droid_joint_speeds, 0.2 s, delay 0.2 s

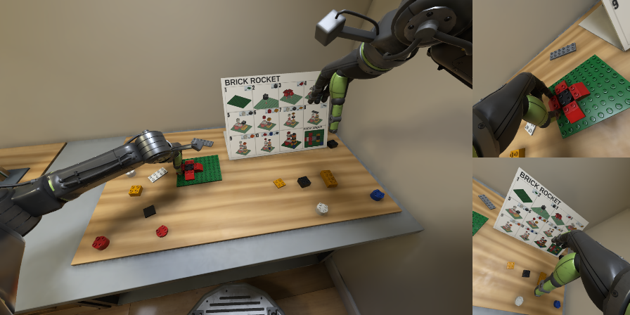R joints 108 54 -72 116 -98 97 -120, 445 -210 311, 0 0 -100, 100 0 0, 96, tips 15 -12 123, 21 106 124, 4 106 125, -13 107 122, -28 104 102. L joints 65 45 -72 109 38 -82 70, 526 185 44, 1 0 -100, -99 -14 -1, 15, tips 15 -26 124, 15 -65 125, 7 -45 63, -10 -43 56, -22 -42 51. Torso joints 305. Base. Head -2 46. Camera 103 -3 524, 69 -2 -72, -3 -100 0

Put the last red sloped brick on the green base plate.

[0.01, -0.01, 0.00, -0.01, 0.00, 0.01, -0.01, 0.00, 0.000, 0.000, 0.000, 0.000, 0.000, 0.000, 0.000, 0.000, 0.000, 0.000, 0.000, 0.000, 0.000, 0.000, 0.000, 0.03, 0.00, -0.05, 0.00, 0.01, 0.02, 0.03, 1.00, 0.000, 0.000, 0.000, 0.000, 0.000, 0.000, 0.000, 0.000, 0.000, 0.000, 0.000, 0.000, 0.000, 0.000, 0.000, -0.004, 0.000, 0.000, 0.00, 0.00, 0.00]
